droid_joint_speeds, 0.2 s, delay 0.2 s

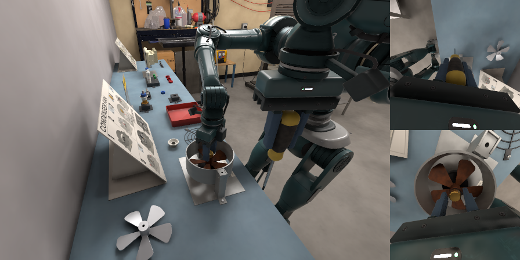R joints 94 2 -113 82 -82 69 129, 444 43 99, 1 -1 -100, -78 -63 0, 37. L joints 120 59 -105 110 -72 96 124, 411 270 312, 0 0 -100, 96 -28 0, 29. Torso joints 445. Base. Camera 637 464 508, -26 -79 -56, -95 32 0

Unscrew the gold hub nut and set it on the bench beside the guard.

[0.00, -0.01, -0.01, -0.02, 0.01, 0.01, 0.20, 1.00, 0.00, 0.00, 0.00, 0.00, 0.00, 0.00, 0.00, 1.00, 0.000, 0.000, 0.000, 0.00]
